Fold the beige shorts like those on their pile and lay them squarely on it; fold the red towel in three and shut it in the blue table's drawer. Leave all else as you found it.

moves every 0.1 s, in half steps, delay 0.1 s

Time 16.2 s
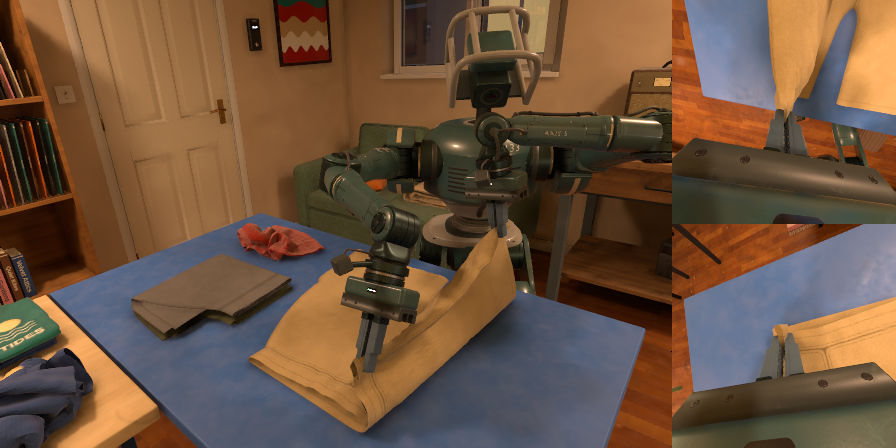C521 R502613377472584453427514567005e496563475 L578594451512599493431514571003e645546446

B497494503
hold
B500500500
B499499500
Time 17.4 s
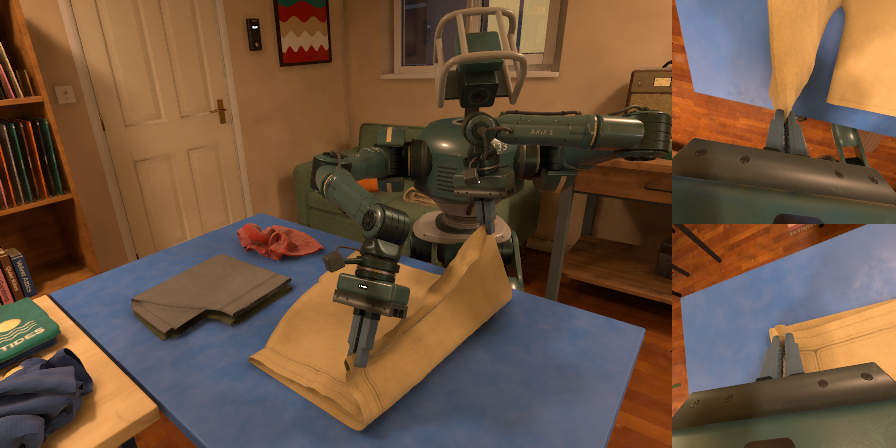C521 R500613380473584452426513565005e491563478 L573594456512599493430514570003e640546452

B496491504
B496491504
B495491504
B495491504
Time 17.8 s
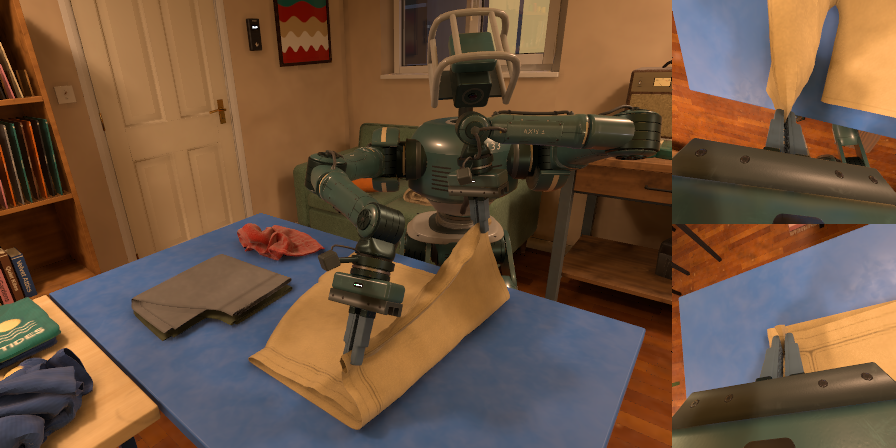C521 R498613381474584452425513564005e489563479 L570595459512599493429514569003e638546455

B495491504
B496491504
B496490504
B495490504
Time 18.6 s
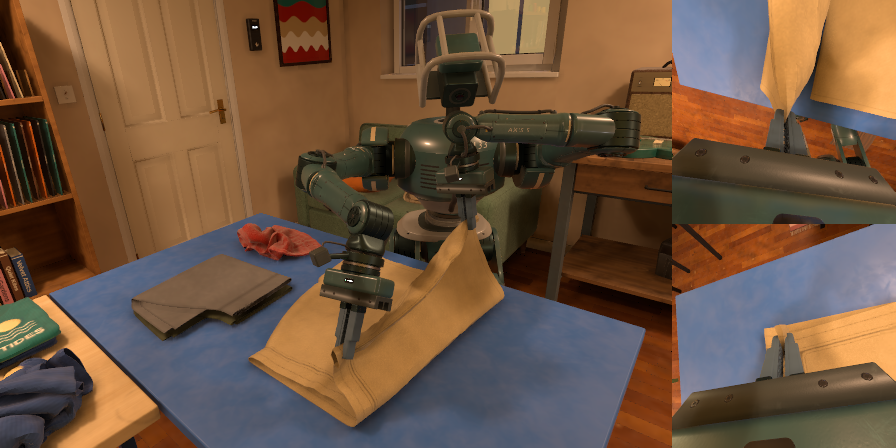C521 R494613385475584451423513563005e483563482 L565595463512599493427514567003e633546462

B496493503
B497493503
B497494503
B498495502
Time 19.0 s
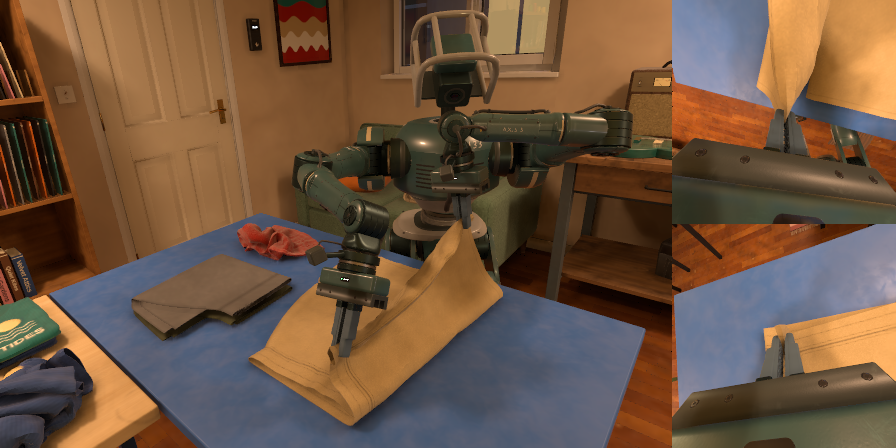C521 R493613386475584451423513562005e481563483 L563595465512599493427514567003e631546464

B498496502
B499497502
B499498501
B499498500
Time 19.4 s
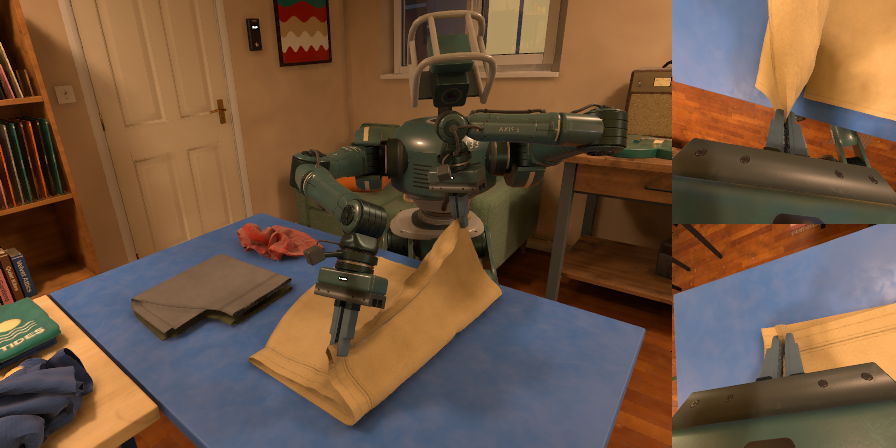C521 R493613386476584451422514562005e480563484 L562594466512599494426514566003e630546466

hold
hold
hold
hold
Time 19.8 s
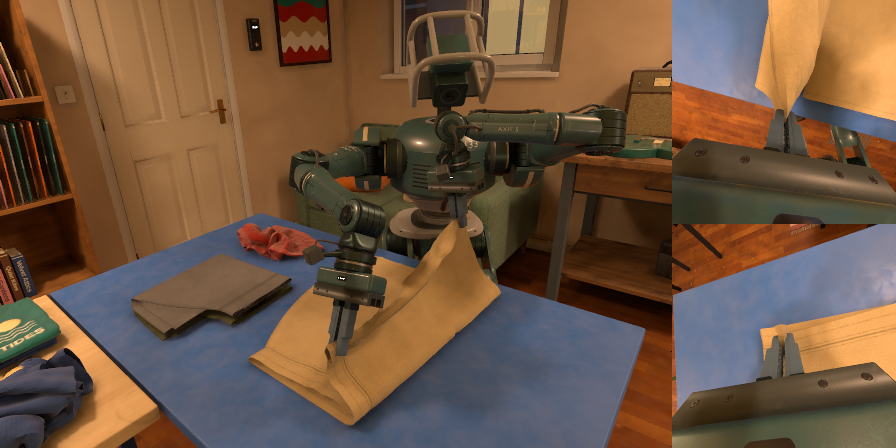C521 R492613387476584451422513562005e479563484 L562595467512599494426514566003e629546466

B499499501
hold
B499498501
B499497501
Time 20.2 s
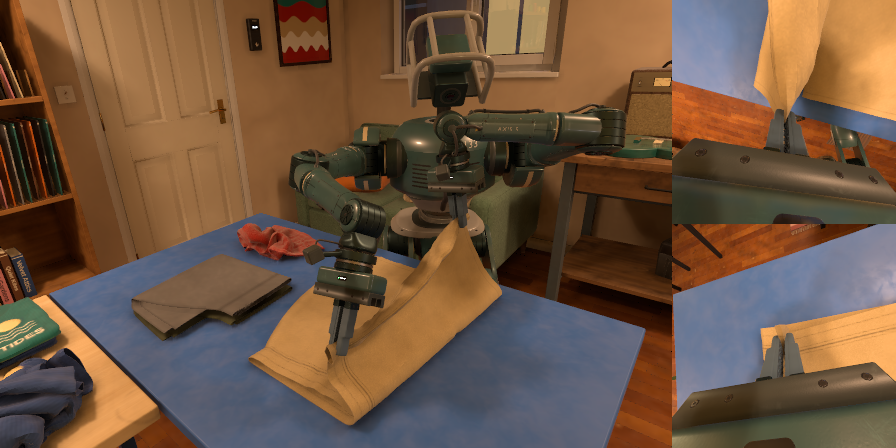C521 R492613387476584451422514561005e479563484 L562594467512599494426514566003e629546466

B499497501
B499497501
B499497501
B498497502
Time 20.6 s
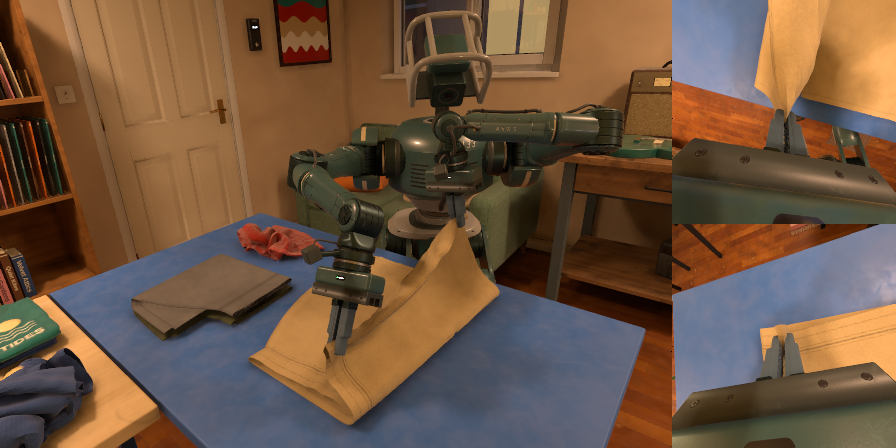C521 R492613387476584451422513561005e478563484 L561595467512599494426514566003e628546467

B498497502
B498497502
B498496501
B498496501
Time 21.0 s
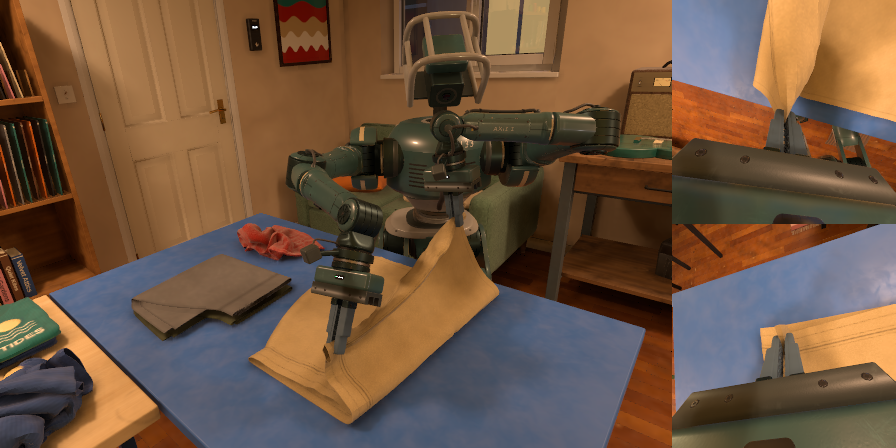C521 R491613388476584451422513561005e477563485 L560595468513599494426514565003e628546468

B498496502
B498495502
B498495502
hold
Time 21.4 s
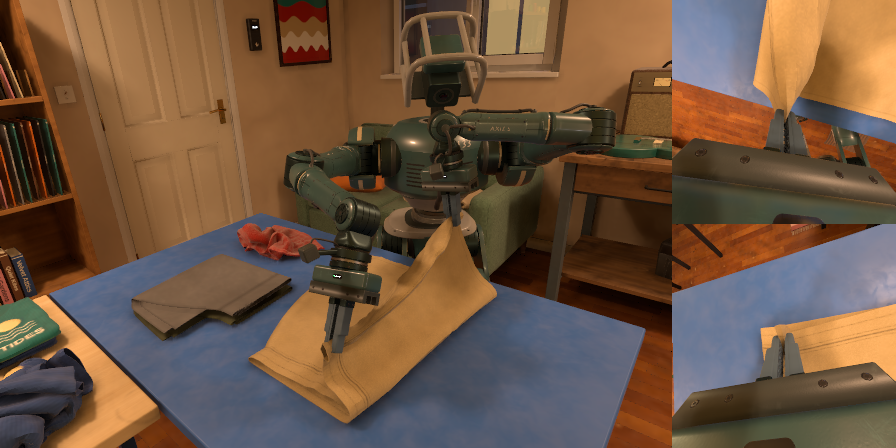C521 R490613389476584451421513560005e476563485 L559594469512599494425514565003e626546470

hold
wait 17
B501501500
B501502499
B500500500
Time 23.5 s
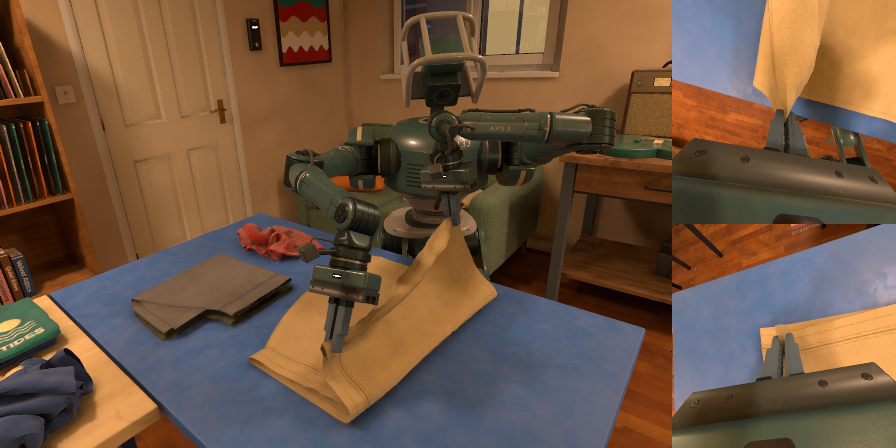C521 R490613389476584450421514560005e476563485 L559594469513599494425514565003e626546469

B499499500
B500500500
hold
hold
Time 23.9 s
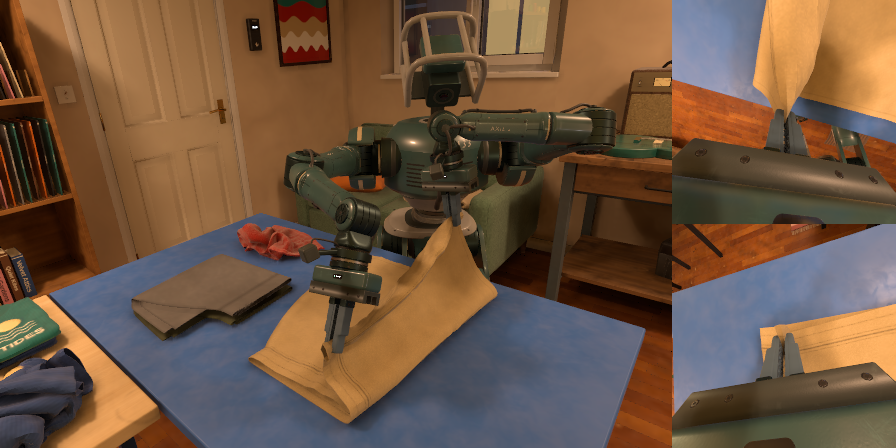C521 R491613388476584450421514560005e476563485 L559594469513599494425514565003e626546470

hold
hold
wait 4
R491498504497502497500 L491500504
R484494510494502493500 L482500511
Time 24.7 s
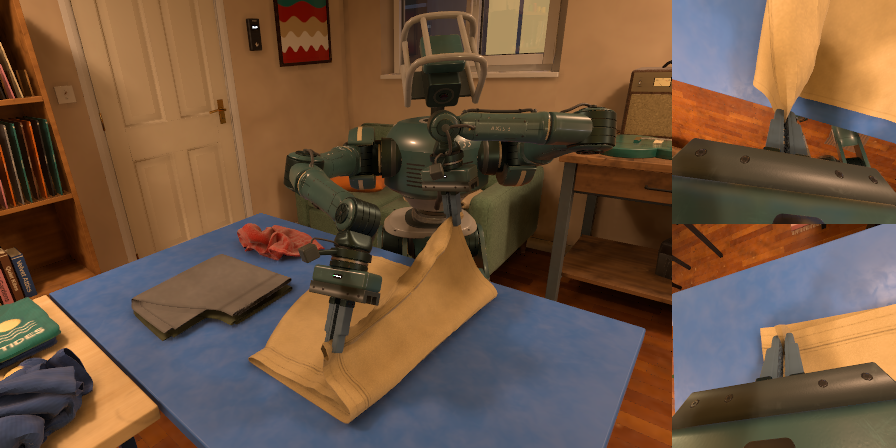C521 R491613388476584450422514560005e476563485 L559594469512599494425514565003e626546469

R477490516490502492500 L475500515499498498500
R474492517489504490500 L471500516
R470494520489504488500 L468500519499498498500
R470494520489504488500 L466500521
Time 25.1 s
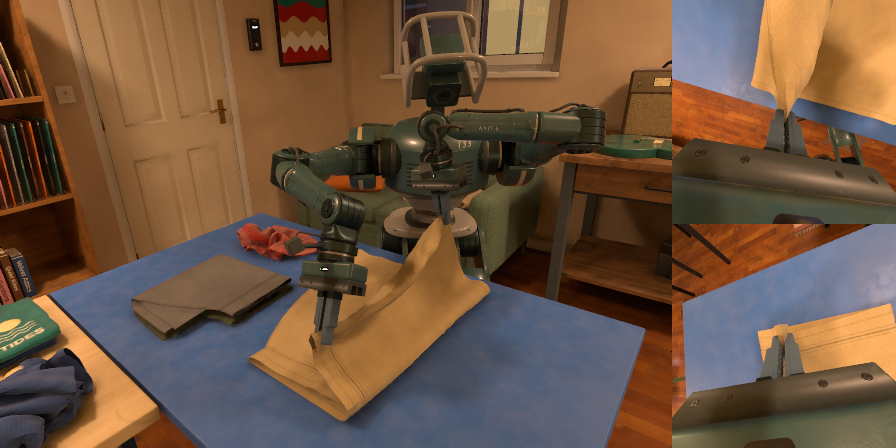C521 R486611391480582446424522561005e468562490 L554594472513599494425514564003e621545470

R468498521487502489500 L466500521498498499500
R468502521487502489500 L466500519497498497500
R469504523487502489500 L466500519
R470504520487502489500 L470502518
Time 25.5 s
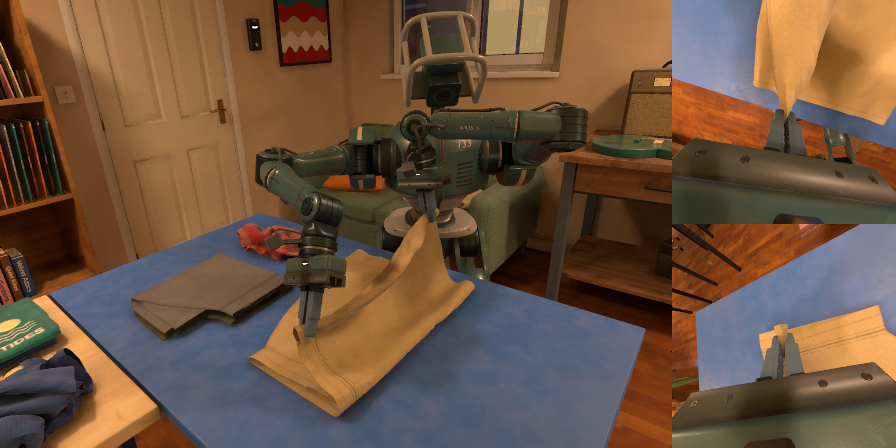C521 R479611397485577438428535560005e457564498 L546594477515599493424517563003e613544471

R474506517489500490500 L473502515
R478508512492500494500 L478500512499498498500
R487506507495500495500 L487500507
L495500503
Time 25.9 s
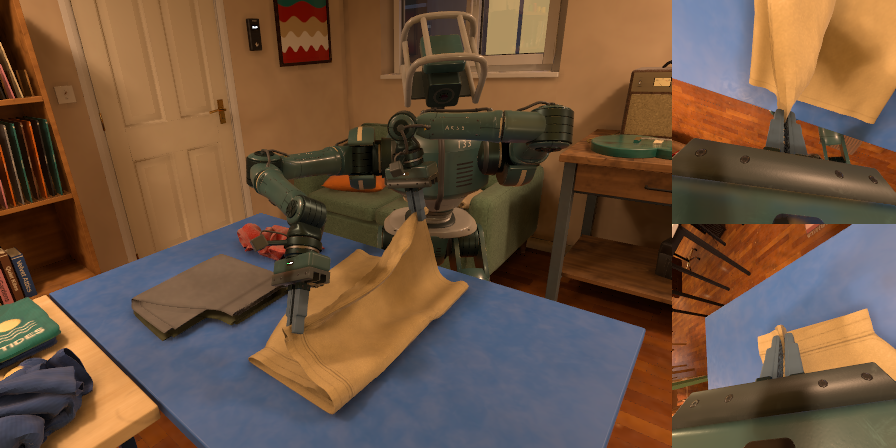C521 R474612400489573433430543558005e450566505 L541595480516598492424517563003e606544472

hold
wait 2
L499500498
R503500497 L501500498 B500500499
R507500494 L503500497500498500500 B500500497
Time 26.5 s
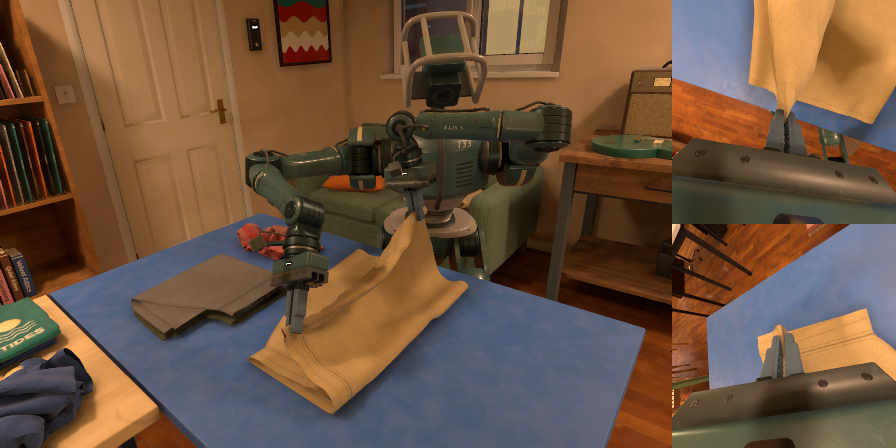C521 R474612400490573432431544557005e449566506 L541595480516598492424517563003e605544472

R513500493500498500500 L505500497 B500499495
R516500490 L510500497500498500500 B500499493
R500500500500500500500 L500500500500500500500
hold
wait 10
